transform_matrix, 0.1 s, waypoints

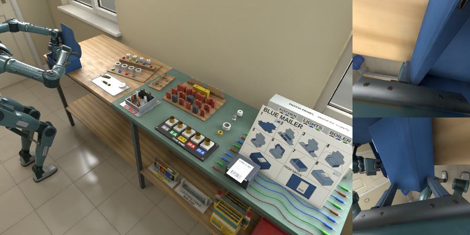R 437 -107 905, 0 71 -71, -3 -71 -70, 80. L 467 106 840, -38 3 -93, -6 -100 -1, 9. Base. Camera -190 -1788 1810, 56 49 -67, 67 -75 1
right matrix: 0.999 -0.033 0.005 0.437 -0.027 -0.709 0.705 -0.107 -0.020 -0.705 -0.709 0.905; gripper: 0.080
left matrix: 0.925 -0.060 -0.376 0.467 -0.054 -0.998 0.028 0.106 -0.377 -0.006 -0.926 0.840; gripper: 0.009
base: 0.000 0.000 0.000

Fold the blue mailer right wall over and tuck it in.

right matrix: 0.997 -0.041 -0.072 0.440 0.009 -0.808 0.589 -0.101 -0.082 -0.588 -0.805 0.888; gripper: 0.077
left matrix: 0.894 -0.056 -0.444 0.463 -0.048 -0.998 0.028 0.107 -0.445 -0.004 -0.895 0.831; gripper: 0.000
base: 0.000 0.000 0.001
